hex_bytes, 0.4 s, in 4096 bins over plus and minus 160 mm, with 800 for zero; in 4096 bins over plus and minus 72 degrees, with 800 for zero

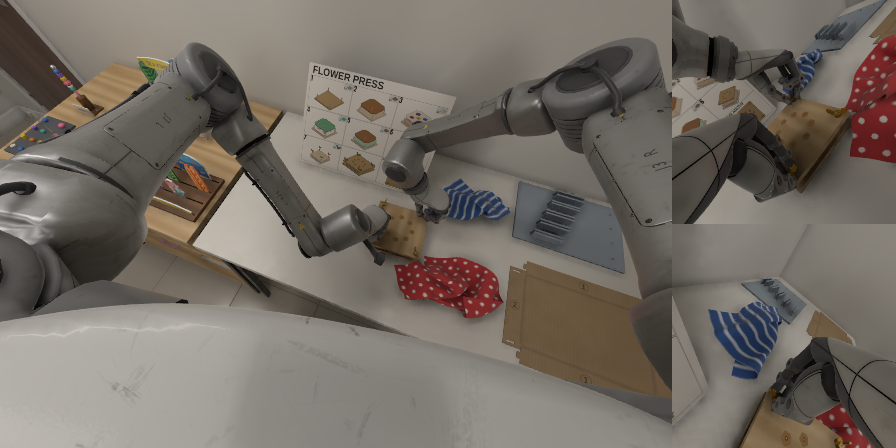R 259 683 397, 0 100 0, 95 0 -30, 5, tips 17 39 135, 26 61 136, 7 60 137, -11 43 71. L 101 682 322, 0 100 1, -64 0 -77, 6, tips 16 -38 135, 26 -60 136, 7 -61 135, -11 -43 71. Base. Camera 736, 0 88 47, 100 0 0

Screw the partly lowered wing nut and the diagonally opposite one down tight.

7FD7FB8027FE7FEB11FFF82A9717517D976B7B87EB7637908007FE7DD80F7EF7F8803806B78FFF81175F7C27F284F7DF8008337DD8008007F2800800800
